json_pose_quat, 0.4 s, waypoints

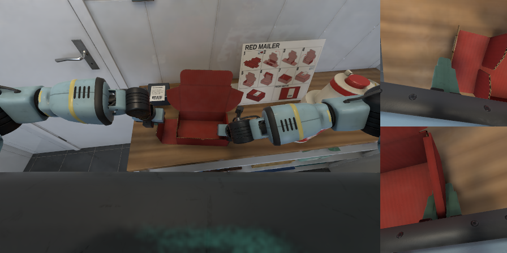R 479 -172 20, 54 -3 -84, -4 -100 0, 9. L 484 157 74, 31 0 -95, -5 -100 -1, 0. Base. Head 0 57. Camera 154 1 553, 54 0 -84, 0 -100 0
{"right": {"position": [0.479, -0.172, 0.020], "rotation": [0.008, 0.959, -0.019, 0.282], "gripper": 0.009}, "left": {"position": [0.484, 0.157, 0.074], "rotation": [0.002, -0.987, 0.024, -0.158], "gripper": 0.000}, "base": [0.000, 0.000, 0.000], "head": [0.001, 1.000]}

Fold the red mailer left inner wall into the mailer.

{"right": {"position": [0.480, -0.175, 0.008], "rotation": [0.009, 0.955, -0.018, 0.295], "gripper": 0.000}, "left": {"position": [0.484, 0.117, 0.106], "rotation": [0.000, -0.987, 0.023, -0.158], "gripper": 0.040}}
